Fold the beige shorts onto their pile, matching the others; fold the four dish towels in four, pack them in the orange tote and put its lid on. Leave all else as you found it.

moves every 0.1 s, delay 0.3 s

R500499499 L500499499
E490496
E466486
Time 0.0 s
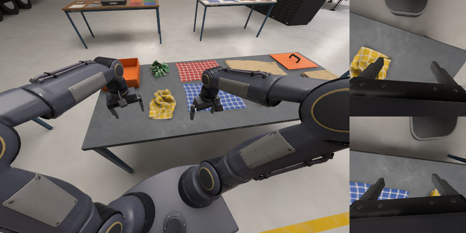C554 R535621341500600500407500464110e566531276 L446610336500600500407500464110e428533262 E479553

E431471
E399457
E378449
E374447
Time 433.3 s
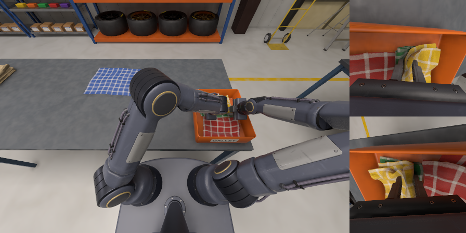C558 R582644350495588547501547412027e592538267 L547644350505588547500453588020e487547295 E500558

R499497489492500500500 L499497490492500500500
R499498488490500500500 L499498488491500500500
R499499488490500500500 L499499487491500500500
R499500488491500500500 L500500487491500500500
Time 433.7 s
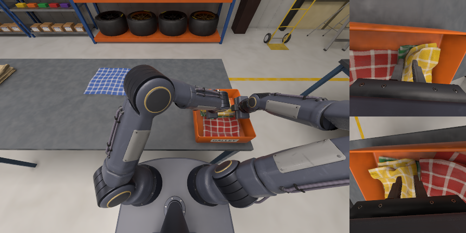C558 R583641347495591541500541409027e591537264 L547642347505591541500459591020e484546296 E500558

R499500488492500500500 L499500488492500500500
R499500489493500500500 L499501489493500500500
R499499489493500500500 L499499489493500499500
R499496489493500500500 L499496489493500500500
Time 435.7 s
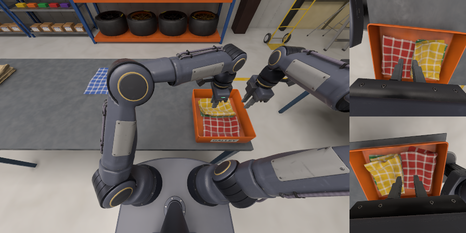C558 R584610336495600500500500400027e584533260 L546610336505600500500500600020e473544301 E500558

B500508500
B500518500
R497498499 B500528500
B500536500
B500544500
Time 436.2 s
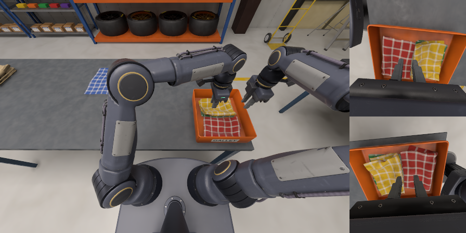C558 R583610336494600500500500400027e584533260 L546610336504600500500500600020e473544301 E500558

B500552501
B500560501
B500565501
B500568500
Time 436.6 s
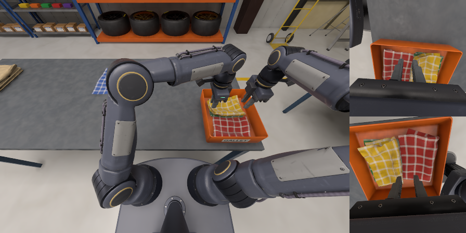C558 R583610336494600500500500400027e586533260 L546610336505600500500500600020e475544301 E500558

B500570500
B500573500
B500573501
B500573501
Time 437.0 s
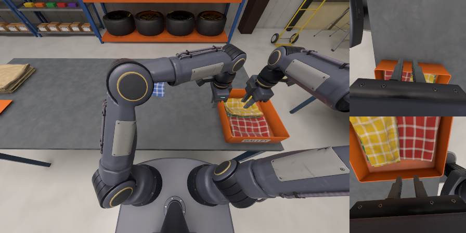C558 R584610336495600500500500400027e588533260 L546610336505600500500500600020e477544301 E500558

B500570501
B500567500
B500560501
B500555500
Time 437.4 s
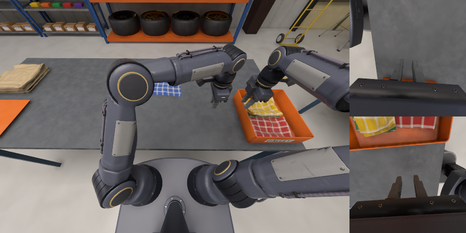C558 R584610336495600500500500400027e588533260 L546610336505600500500500600020e477544301 E500558

B500547500
B500540500
L500499499 B500531501
B500522501
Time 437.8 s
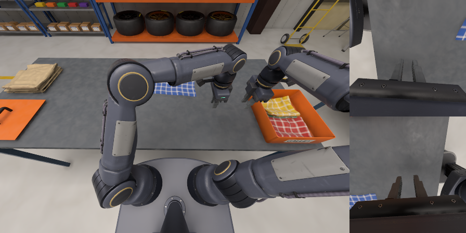C558 R584610336495600500500500400027e587533260 L546610336505600500500500600020e476544301 E500558

B500512500
hold
hold
hold
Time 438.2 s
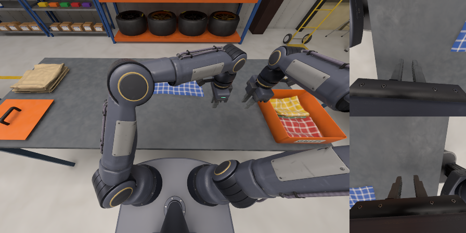C558 R584610336495600500500500400027e585533260 L546610336505600500500500600020e475544301 E500558

hold
hold
R493503508500500499514 L480503509500500500521
R489507517 L462507518500501501500
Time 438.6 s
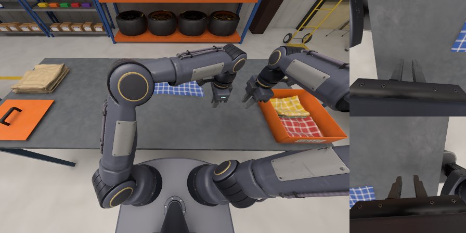C558 R584610336495600500500500400027e584533260 L546610336505600500500500600020e473544301 E500558

R485510522500501499500 L453510524
R486510521 L455510523
R486510520500501499500 L455510523500501501500
R486510521 L455510523
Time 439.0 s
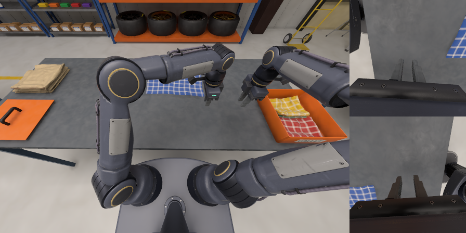C558 R581612341495600500500500400027e587534263 L537612341504600500501500600023e468543302 E500558

R485511522501501498500 L456511524500501501500
R486512522 L457511523
R485511521500501499500 L459512523500501501500
R485511521500501499500 L460512523
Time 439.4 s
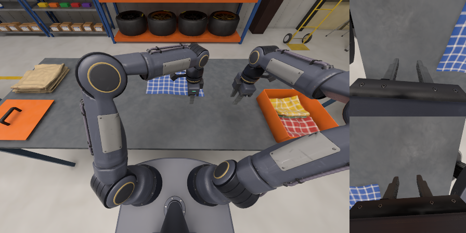C558 R576617350497600499498499400041e591539274 L518617351503600500502500600041e457542304 E500558

R485512521 L460512524500501502500
R485513521501501499500 L460512524
R485512521 L462513524
R484512522500501499500 L462513524501500501500
